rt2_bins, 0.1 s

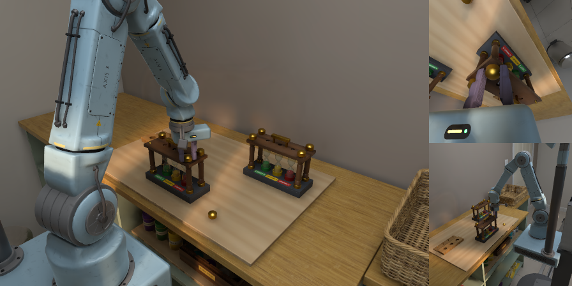R 408 78 166, -1 0 -100, -86 50 1, 25. Base. Camera -135 -514 614, 67 59 -45, 65 -76 -1

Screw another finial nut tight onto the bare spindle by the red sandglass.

0 130 129 128 127 128 85 255 128 128 128
